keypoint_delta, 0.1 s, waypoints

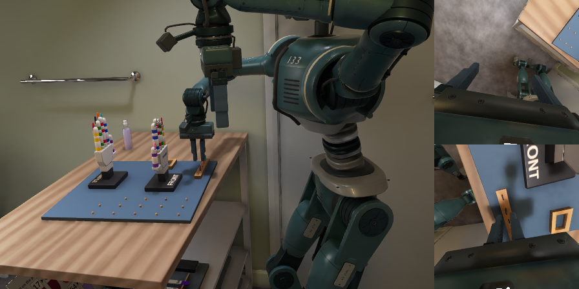R -95 480 1310, -1 100 0, -98 -1 17, 16. L -9 179 721, 0 100 0, -9 0 100, 110. Base. Camera 552, -2 32 95, 100 7 0

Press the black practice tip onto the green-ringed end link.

R499503500501500499501500499 L500501500 B500500500
